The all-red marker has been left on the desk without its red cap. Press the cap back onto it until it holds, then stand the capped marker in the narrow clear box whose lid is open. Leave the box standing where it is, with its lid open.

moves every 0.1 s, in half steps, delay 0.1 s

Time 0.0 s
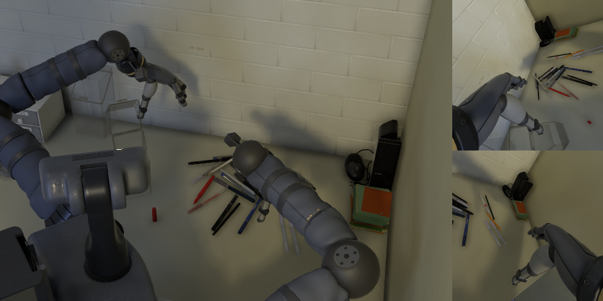C538 R536746508500600500585500552096t515488623i521606624m504606625r487607622l472604602e555700424 L463729578500600500415500447096t515512623i521394624m504394625r487393622l472396602e372706537

hold
Lm500502500
Li498500500m500519499r500511501l500502501
Li496500500m500544485r500542494l502524507
Li495500500m502555462r502563467l506554496
Lm502541456r503551448l507561468
Li498500500m502518469l505539455
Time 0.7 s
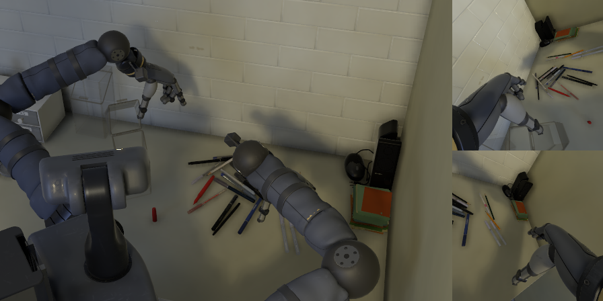C538 R536746508500600500585500552096t515488623i521606624m504606625r487607622l472604602e555700424 L463729578500600500415500447076t515512623i517395624m505447599r488450603l476437606e372706537

Ll501511465
Lm500501494l500499484
Lm500500495r500499495l500499494
Rm500498500 Ll501500497
Ri498500500m500481499r500489501l500498501
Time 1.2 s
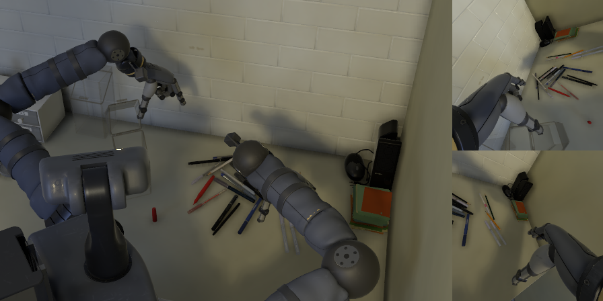C538 R536746508500600500585500552096t515488623i521606624m504606625r487607622l472604602e555700424 L463729578500600500415500447072t515512623i515395624m506457576r490460569l478461561e372706537

Ri496500500m500456485r500458494l502476507
Ri495500500m502445462r502437467l506446496
Rm502459456r503449447l507439468
Ri498500500m502482469r502477457l505461455
Rl501489465
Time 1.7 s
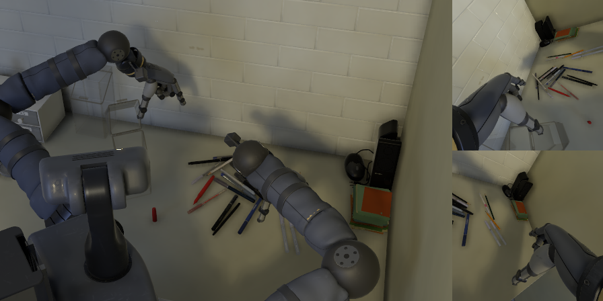C538 R536746508500600500585500552072t515488623i516604624m506545585r490540580l478541587e555700424 L463729578500600500415500447072t515512623i515395624m506457574r490460566l479461560e372706537

Rm500499494r500500496l500500486
Rt500501500i500499500m500500495r500501495l500501493 Lt500499500i500501500
Rt500509501i500491501 L507512498504508501500t500491502i500509502
Rt500513501i500489501 L518532497508518500500t500488501i500512501
Rt500515501i500485501r500500499 L524544497513526500500t500485501i500515501
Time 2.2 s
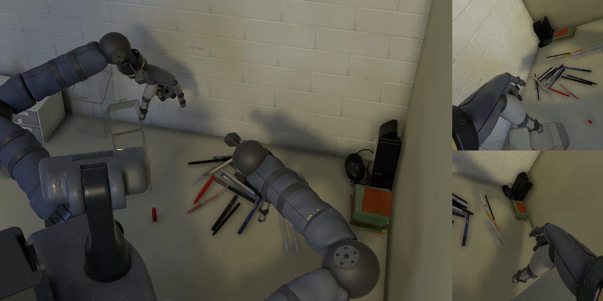C538 R536746508500600500585500552067t515491624i516602625m506544574r490540567l478539560e555700424 L464730578500600501414500449068t515510624i516398625m506457574r490460566l479461560e372706537

Rt500513500i500486500 L525548495515528500500t500489500i500512500
Rt500513500i500487500 L518536495510520501500t500489500i500512500
Rt500514500i500488500 Lt500488500i500512500
Rt500513500i500488500 Lt500488500i500512500
Rt500510500i500495500 Lt500490500i500512500
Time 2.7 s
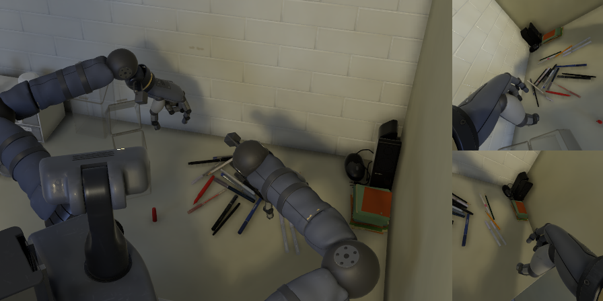C538 R536746508500600500585500552031t515515624i516578625m506544574r490540566l478539559e555700424 L469739578500600510406504466034t515488625i516421625m506457574r490460566l479461560e373710539

Rt500502500i500495500 Lt500491500i500507500
Rt500502500 L500500500t500491500i500505500
Rt500504499i500493499 Lt500494499i500508499r500500499l500500499
Rt500499500i499500500 L500502500t500500499i499501500
Rt500507499i500493499r500500499e502494501 Lt500493498i500507498e499488498
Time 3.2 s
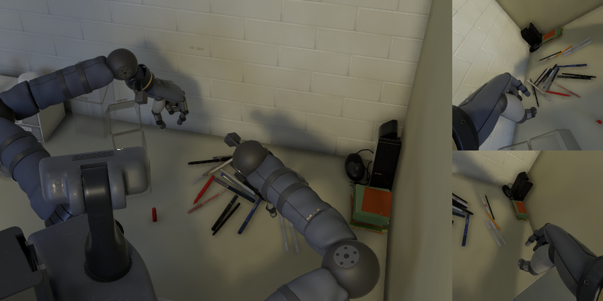C538 R536746508500600500585500552019t515523624i516570625m506543574r490540566l478539559e555700424 L468739578500600510406504466015t515475624i516434625m506457574r490460566l479461559e373710539

Rt500499500i500502500r501500500e504490501 Lt502476493i503521492m500500498r500500498l500499498e497478497
R501502498i500501500r501500500e504488501 Lt500499501i500499501m500500501r500500501l500500501e495474494
Rr500500501e504488501 Li499492502m500500501r500500501l500500501e495474494
Rr499500500e505486504 Li498487504e497470495
Re505484504 Le497466497
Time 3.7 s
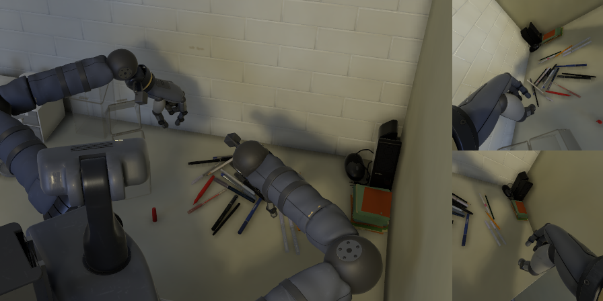C538 R536746508500600500585500552020t515522624i516571625m506543574r491540566l478539559e555698424 L468739578500600510406504466007t516469624i516437625m506457574r490460566l479461559e372705538

Re505482504 Le497462497
Re505482504 Le497460497
Re503480505 Le499458498
Re503480505 Le499458498
Re503480505 Le500458500
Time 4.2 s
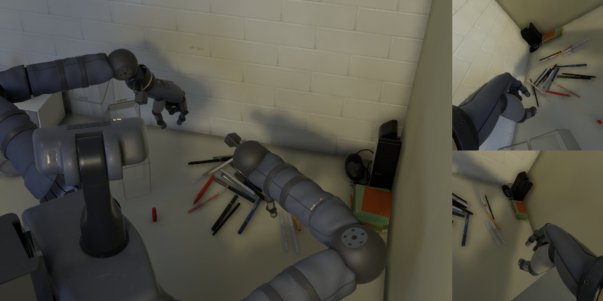C538 R536746508500600500585500552020t515522624i516571625m506543574r490540566l478539559e557693425 L469739578500600510406504466014t515474625i515433626m506457574r490460566l479461560e371695537

Re503480505 L500500500e500458500
Re503480505 Le502460501
Re503482505 Le501462502
Re503480505 Le503460503
Re503482505 Le505460506
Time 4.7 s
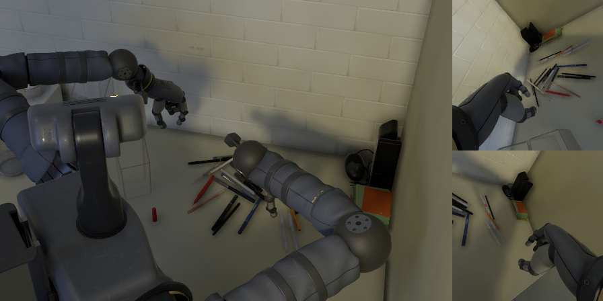C538 R536746508500600500585500552020t515522624i516571625m506543574r490540566l478539559e558687426 L468739578500600510406504466014t515474625i515433626m506457574r490460566l479461560e371683537

Re503480505 Le505460506
Re501480504 Le506460506
Re501482504 Le506466506
Re501486504 Le505474506
R500498500e501488504 L500498500e503478505
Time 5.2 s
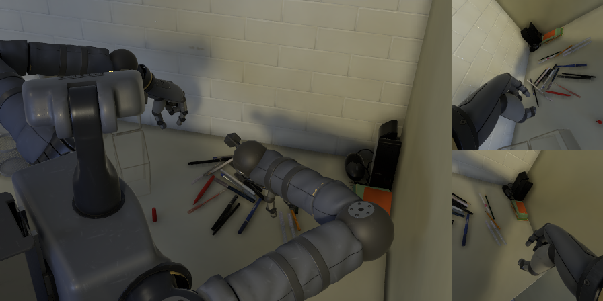C538 R536746508500600500585500552020t515522624i516571625m506543574r490540566l478539559e558682428 L468739578500600510406504466014t515474625i515433626m506457574r490460566l479461560e373673539

Re499490502 Le503482505
hold
Re500496500 Le501490502
hold
hold
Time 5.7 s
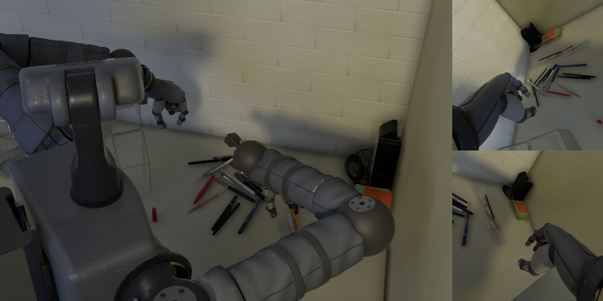C538 R536746508500600500585500552020t515522624i516571625m506543574r490540566l478539559e558680428 L469739578500600510406504466014t515474625i515433626m506457574r490460566l479461560e374669540

hold
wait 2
R498500499
R489502503501496504500
R477508506501492511500e502520499
R470512510502488515500e506538495
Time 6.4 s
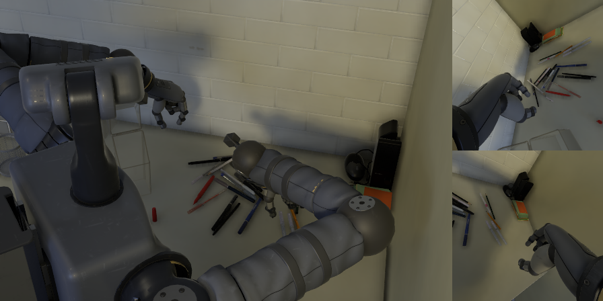C538 R535746508499600500585501553020t515522624i516571625m506543574r490540566l478539559e558680429 L468739578500600510406504466014t515474625i515433626m506457574r490460566l479461560e374668540

R460516513504486520500e508550494
R451516516505484525500e504560493
R447514517508480528500e504572487
R446512519512478531500e501580484
R446508519515480534500e496588480
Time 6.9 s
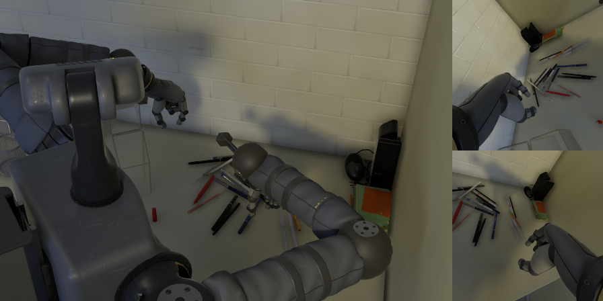C538 R524750512482598502576513564020t515522624i516571625m506543574r490540566l478539559e559695427 L468739578500600510406504466014t515474625i515433626m506457574r490460566l479461560e374668540

R452504519519480535500e491594474
R463502518521482534500e484600470
R476502518524486532500e477602466
R489502515526490531500e470600460
R503504509529496528500e464598453
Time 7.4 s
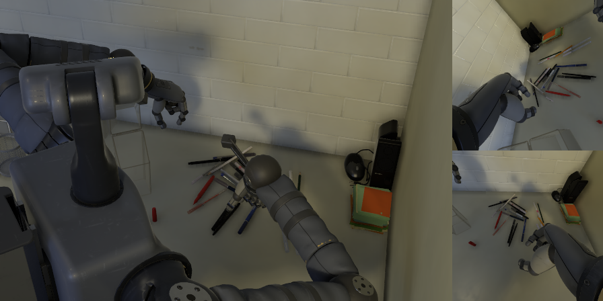C538 R510751517451587511557522579020t515522624i516571625m506543574r490540566l478539559e555720420 L468739578500600510406504466014t515474625i515433626m506457574r490460566l479461560e374668540

R516510503528500523500e457596449
R528516496528504519500e451590447
R540524491524508516500e448580444
R546532485523512513500e445570446
R548538479520514508500e445562446
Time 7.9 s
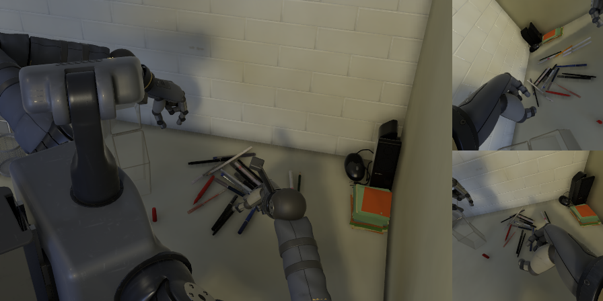C538 R514753520434569530552512585020t515522624i516571625m506543574r490540566l478539559e544745406 L468739578500600510406504466014t515474625i515433626m506457574r490460566l479461560e374668540

R548542473515514505500e447554448
R547544470511514503500e449544453
R543544469510516501500e455536457
R536540471506514500500e461528463
R529534473504510499500e467520471
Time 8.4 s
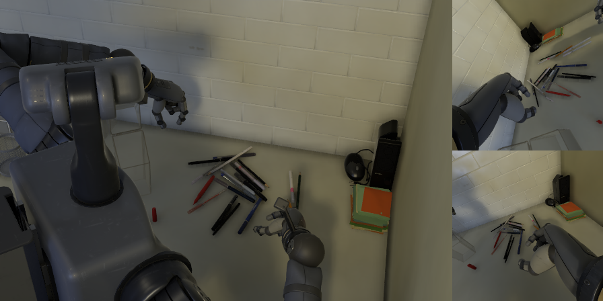C538 R528765513436558550563502578020t515522624i516571625m506543574r490540566l478539559e530758393 L468739578500600510406504466014t515474625i515433626m506457574r490460566l479461560e374668540

R523526480502508499500e475514478
R515516486502506499500e484508485
R506508494
R501502498
hold
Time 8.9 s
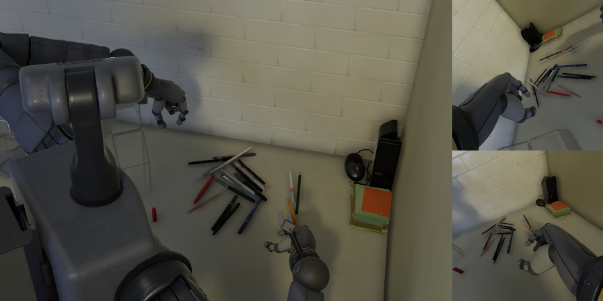C538 R533771508440557556568500574020t515522624i516571625m506543574r490540566l478539559e524762387 L468739578500600510406504466014t515474625i515433626m506457574r490460566l479461560e374668540

hold
L502500499500502500500
L507502496502506501500
L520504496505512504500
L533508493507520504500e524514524
L547514491511528505500e534524533
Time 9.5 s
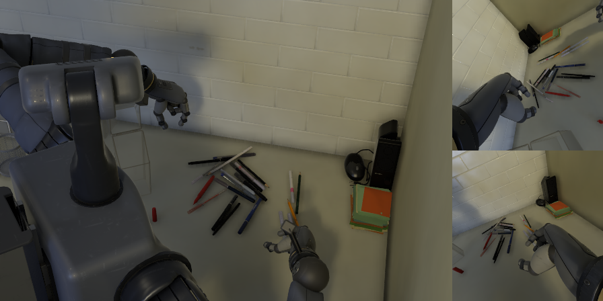C538 R533771508440557556568500574020t515522624i516571625m506543574r490540566l478539559e524762387 L470740577500599511404503471014t515474625i515433626m506457574r490460566l479461560e375670542

L559518485513534506500e538538539
L567522481513540504500e544550541
L570528477514542502500e543564538
L570530475515542500500
Re500500500 L568530477516540496500e542584525
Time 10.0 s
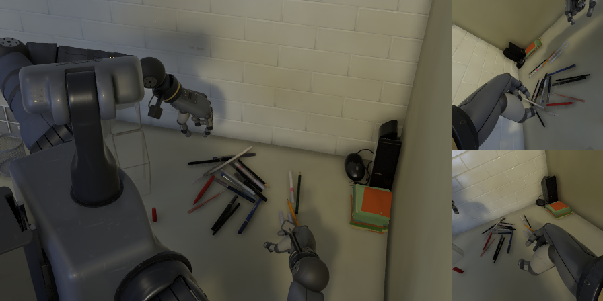C538 R533771508440557556568500574020t515522624i516571625m506543574r490540566l478539559e524762387 L485745574500598521400500500014t515474625i515433626m506457574r490460566l479461560e385681552

L558534480514536494500e536596513
L545542484512532493500e525606499
L531542493511526493500e517606486
L515546500509520492500e510604474
L497550510508514494500e498596464
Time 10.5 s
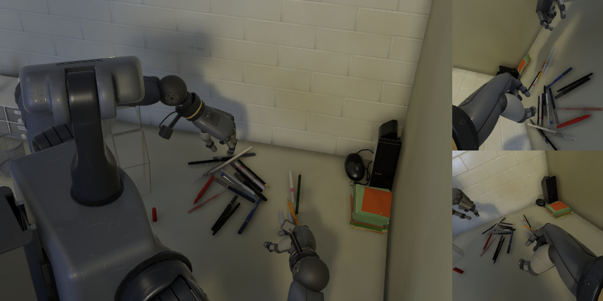C538 R533771508440557556568500574020t515522624i516571625m506543574r490540566l478539559e524762387 L501755569514594532407502536014t515474625i515433626m506457574r490460566l479461560e394708554

L481552515507508496500e491590453
L468552517507502498500e485580447
L457552518506500502500e482566449
L455548518505498504500e483550453
L458540514e486538458
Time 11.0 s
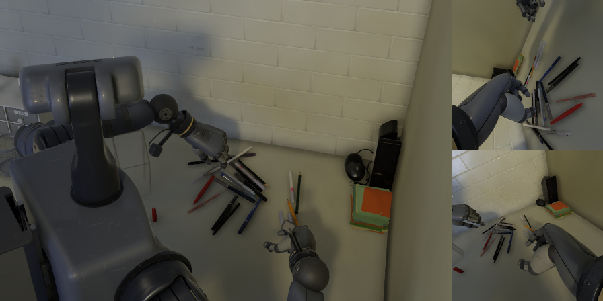C538 R533771508440557556568500574020t515522624i516571625m506543574r490540566l478539559e524762388 L495769573520591537409503542014t515474625i515433626m506457574r490460566l479461560e391731541

L465530510503498503500e487526467
L477520506501498502500e493516481
L491508501
hold
hold
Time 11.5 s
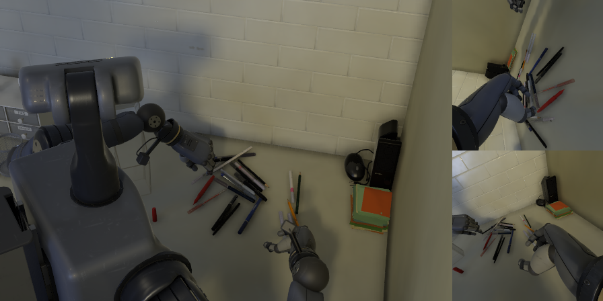C538 R533771508440557556568500574020t515522624i516571625m506543574r490540566l478539559e524762387 L487777576517591538409500541014t515474625i515433626m506457574r490460566l479461560e389738534

hold
L500520500
L502542501500498500500
L502556501
L500558500
L500548500502500501500
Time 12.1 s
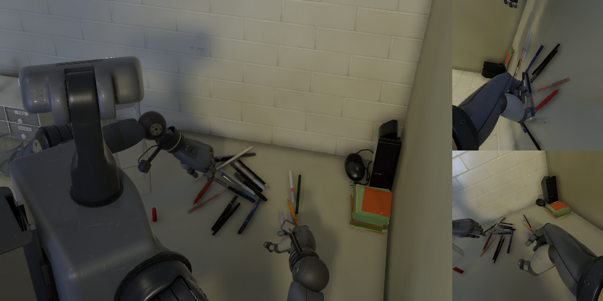C538 R533771508440557556568500574020t515522624i516571625m506543574r490540566l478539559e524762387 L488784576517591538408500540014t515474625i515433626m506457574r490460566l479461560e390740532

L500534500
L500522500
L500518500
L500516500
L498514499
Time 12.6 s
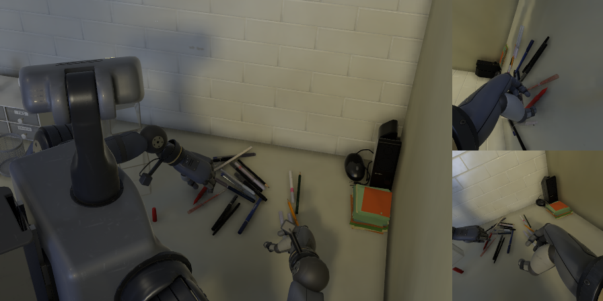C538 R533771508440557556568500574020t515522624i516571625m506543574r490540566l478539559e524762387 L488793576517590539408500540014t515474625i515433626m506457574r490460566l479461560e391743530

hold
hold
R505516497 Lt500494500i500505500
R506534494 L498502499
R504552495 L496502499t500494500i500506500
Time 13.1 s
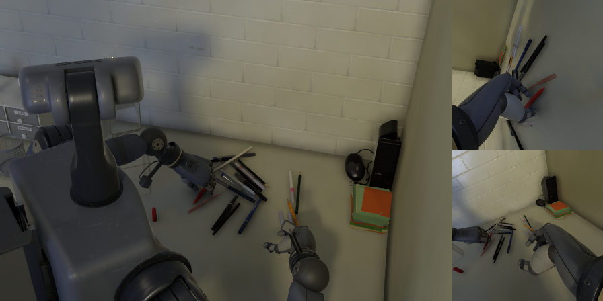C538 R534772508440557556568500574020t515522624i516571625m506543574r490540566l478539559e524762387 L488795576517590539408500540013t515473625i515433626m506457574r490460566l479461560e391744529

R498560501 Lt501495500i501507500
R489552509498502499500 Lt500495500i501507500
R483534516 Lt500495500i501507500
R488516513 Lt500495500i501508500
Lt500499499i501506499
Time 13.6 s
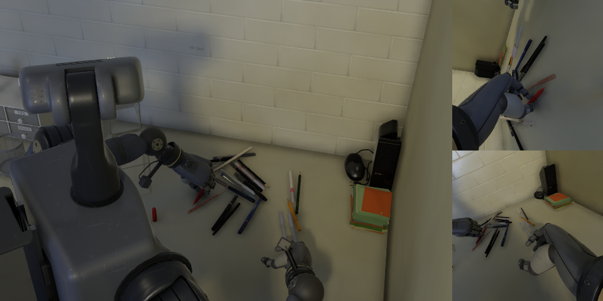C538 R532785509440558556568500573020t515522624i516571625m506543574r490540566l478539559e521763387 L487795576517590539408500540001t515465625i516441626m506457574r490460566l479461560e391744529

Lt501495498i502508497m500500499r500500499l500500499
L499502502499500502500t501490496i502512495m500500497r500500497l500500497
L498496501t501487496i502512495l501500497
L498486499m500500497r500500497
L504466493t501491497i501508497m500500497r500500497l501499497
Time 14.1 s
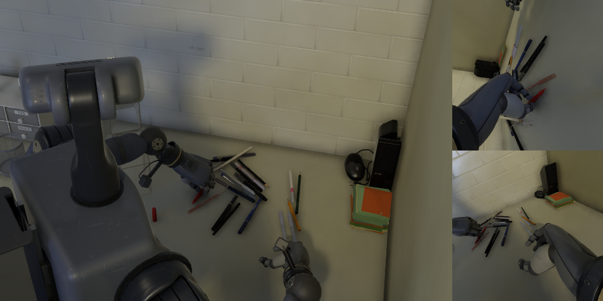C538 R531786510440558556568500573020t515522624i516571625m506543574r490540566l478539559e521763388 L487795576517591539408500540000t515464624i516444626m506457572r490460564l479461557e391743530

L509452484496498499500t501494498i501505498m500500497
L513452479486492498500m500500497r500500497
L516462476476486495500m500500497r500499498l500499499
L520470475471482493500e514514496
L521474471469482493500
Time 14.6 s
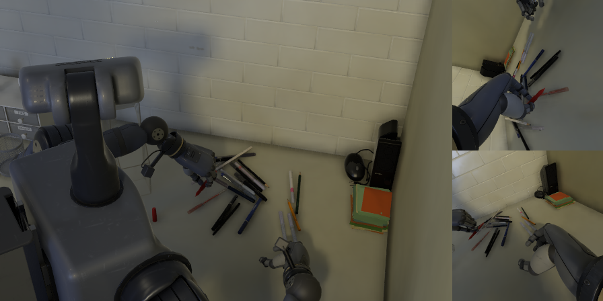C538 R531786510440558556568500573020t515522624i516571625m506543574r490540566l478539559e521763388 L490784572516594531406505534000t515464624i516443626m506456568r491460560l479460554e390741531

L523476467469482493500
L521480465468482495500
L524482461468482495500
L527484460469482493500
L527488458469482493500
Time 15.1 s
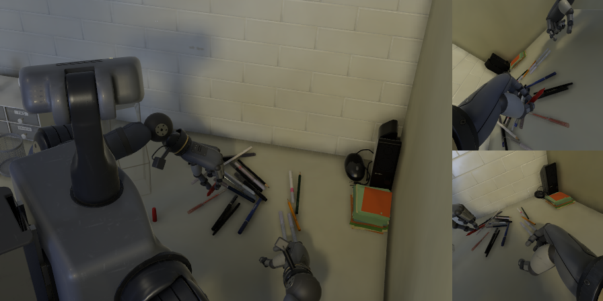C538 R531786510440558556568500573020t515522624i516571625m506543574r490540566l478539559e521763388 L495779563518598508403517516000t515464624i516443626m506456567r491459559l479459554e394746529

L526490456469482493500
L527492452469482493500
L529494452469480493500
L531494453468480495500
L529496452468482495500e519530464
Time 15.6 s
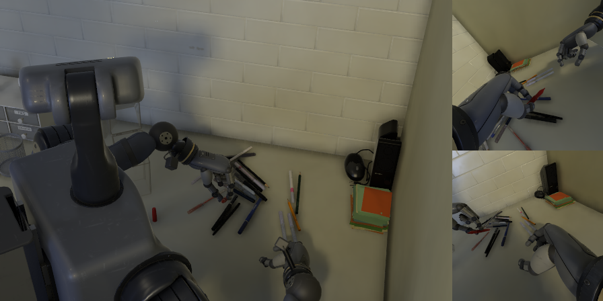C538 R531786510440558556568500573020t515522624i516571625m506543574r490540566l478539559e521763388 L503776550526595483403525492000t515464624i516443626m506456567r491459559l479459554e398752523

L529500454471482493500
L527500454471482493500
L527502454469482493500
L526504456469482493500
L525506458469482493500
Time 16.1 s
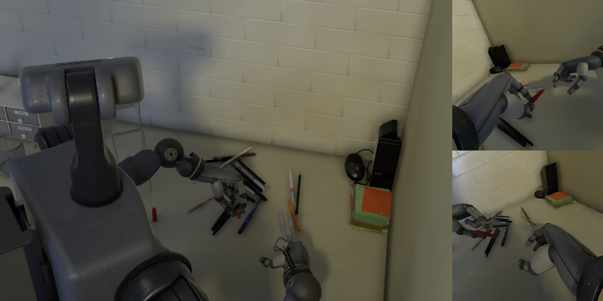C538 R531786510440558556568500573020t515522624i516571625m506543574r490540566l478539559e521763388 L512775535537583459409524466000t515464624i516443626m506456567r491459559l479459554e403760513

L523508459469482493500
L522510463468482495500
L521510467468482495500
L518510470471480493500
L516512474471480493500
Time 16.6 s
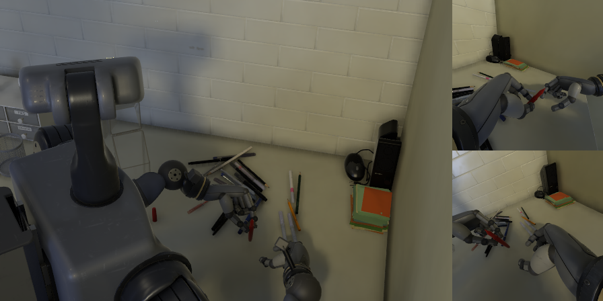C538 R531786510440558556568500573020t515522624i516571625m506543574r490540566l478539559e521763388 L519776523551566444418516445000t515464624i516443626m506456567r491459559l479459554e407765499

L513514479469482493500e500506465
L510514482471484493500e492500479
L508512488475486494500e488498490
L504510493480488496500e487496500
L501506496e491496503
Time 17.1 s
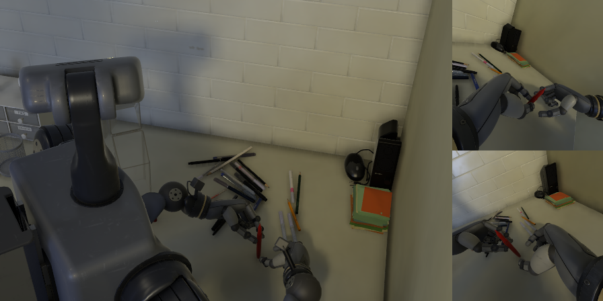C538 R531786510440558556568500573020t515522624i516571625m506543574r490540566l478539559e521763388 L523779518564546438429503429000t515464624i516443626m506456567r491459559l479459554e406767490

L501502498498498499500e498498501
hold
hold
R489500507t500504500i500497500 L500502500498500501500
R480500517e507496511 L500504500497500503500
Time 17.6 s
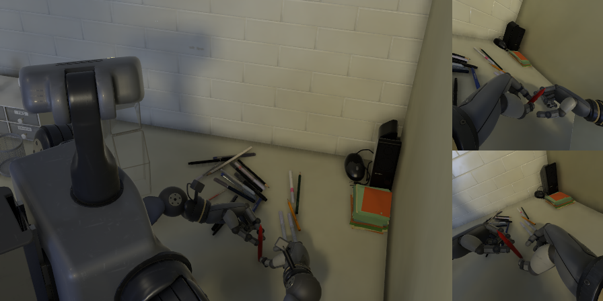C538 R531786510440558556568500573020t515522624i516571625m506543574r490540566l478539559e521763388 L523780517566543438432500427000t515464624i516443626m506456567r491459559l479459554e405766490

R475500522i500496500e509496513 L499504502496500505500
R480500519t500503500i500496500e507496512 L499504502
R484500512t500503500e508496507 L500504500t501493498r499499500
R492500506i500496500 Lt501492498i501507498r499499499
R497500503500498500500t500503500i500496500 Lt501491498i501508498m500499499l500500499
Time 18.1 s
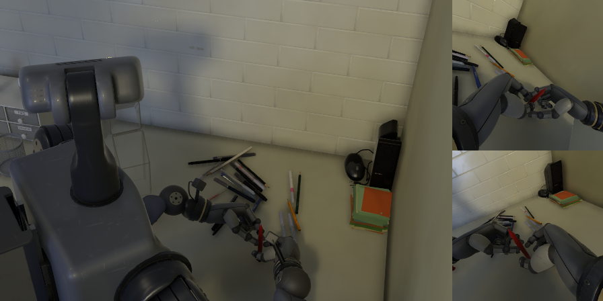C538 R526786514440558556568500573013t515527624i516566625m506543574r490540566l478539559e523762390 L523780517565543437432497427000t516464624i516444625m506456567r490459559l479459554e406766491

Rt500503500i500496500 Lt500490497i501509497m500499498r500499498l500500498
Rt500503500i500496500 Lt500489496i501511496m500500497r500499498
Rt500503500i500496500 Lt500488496i502512496m500500497r500499498l500499498
Rt499503500i500496500 Lr500499498
Rt499503500 Lm500499499
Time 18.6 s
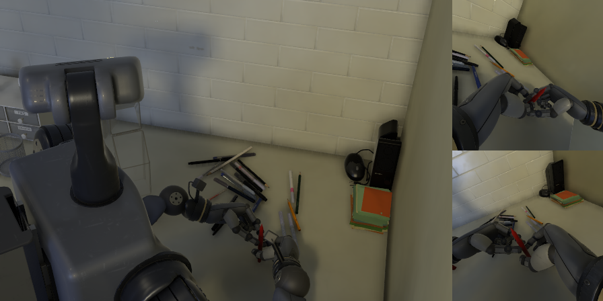C538 R526786514440558555568500574007t516531624i516561625m506543574r490540566l478539559e523762391 L523780517565543437432497427000t517463624i516444626m506456564r490458557l478459552e406766491

Rt500503501i500501500
Rt500503501i500501500
R500500500t500504500
Rt500506500
Rt500502499i500498499 Lt500491497i501509497
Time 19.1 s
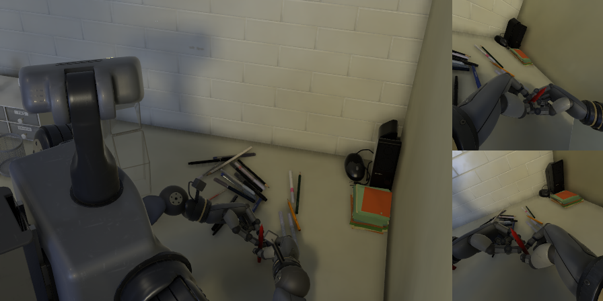C538 R526786514440558555568500574002t515535625i516560626m506544574r490540566l478539559e523762391 L523780517565543437432497427000t517463624i516444626m506455563r490457556l478458551e406766491

Rt501506498i501494498m500500499r500500499 Lt500497499i500503499
Rt501509496i501490497m500500497r500500497l501501498 Lt500501500i500499500
Rt501512496i502488497 Lt500502500i500498500
Rm500500497r500500497l501501497 Lt500503500i500497500
Rm500500497r500500497 Lt500504500i500496500
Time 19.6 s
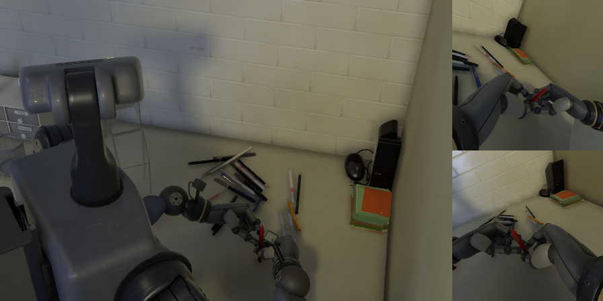C538 R526786514440558555568500574000t515537624i516558625m506544572r490540564l479540558e523762391 L523781517565543437432497427001t517465624i516443626m506455563r490457556l478458551e406766491

Ri501490496m500500497l501500498 Lt499511500i499488500m500502503r500502503l500502504
Rm500500497r500500497l500500498 Lt499509500m500501504r500503504l500501503
Li499493500m500501507r500501505l501502506
Rt502511496m500500497r500501497l500500498 Lt499502500m500500504r500501503l501500503
Ll500500503
